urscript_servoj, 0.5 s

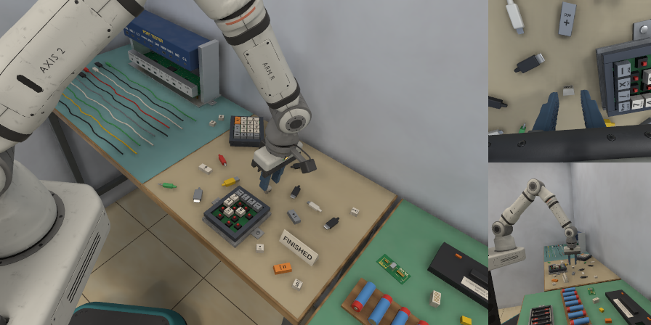R joints 62 45 105 11 32 63, 320 -446 865, 7 9 -99, -71 70 1, 30. Torso joints 566. Base. Camera -259 -408 1479, 72 3 -69, 9 -100 4
servoj([1.0874, 0.7920, 1.8368, 0.1889, 0.5648, 1.1012])
rq_move(186)
set_torso([0.566])
set_base([0.000, 0.000, 0.0000])

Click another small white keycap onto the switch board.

servoj([1.3066, 0.9936, 1.5983, 0.7073, 1.1075, 0.5349])
set_base([0.000, 0.000, -0.0001])
